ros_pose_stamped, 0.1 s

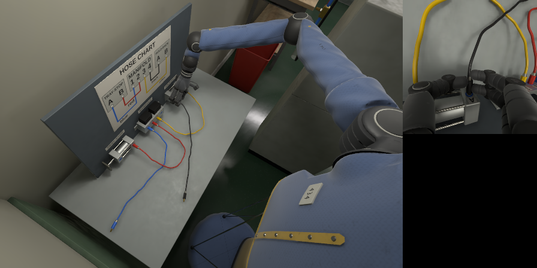R 745 -429 68, 2 32 -95, 0 95 32, 4, tips 0 -15 158, 15 9 161, -15 14 160. Base. Camera 383 208 1011, 13 -49 -86, -86 -49 15
pose: {position: {x: 0.7454, y: -0.4288, z: 0.0683}, orientation: {x: 0.000, y: 0.987, z: 0.160, w: 0.012}}
gripper: {position: 0.0039}
thumb: {thumb_x: 0.0000, thumb_y: -0.0150, thumb_z: 0.1577}
index: {index_x: 0.0152, index_y: 0.0089, index_z: 0.1612}
middle: {middle_x: -0.0152, middle_y: 0.0138, middle_z: 0.1599}
base: {forward: 0.0000, left: 0.0000, turn_left: 0.000}

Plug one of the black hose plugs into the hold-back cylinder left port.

pose: {position: {x: 0.7517, y: -0.4289, z: 0.0685}, orientation: {x: -0.001, y: 0.987, z: 0.160, w: 0.013}}
gripper: {position: 0.0000}
thumb: {thumb_x: 0.0000, thumb_y: 0.0013, thumb_z: 0.1477}
index: {index_x: 0.0152, index_y: -0.0075, index_z: 0.1511}
middle: {middle_x: -0.0152, middle_y: -0.0007, middle_z: 0.1520}
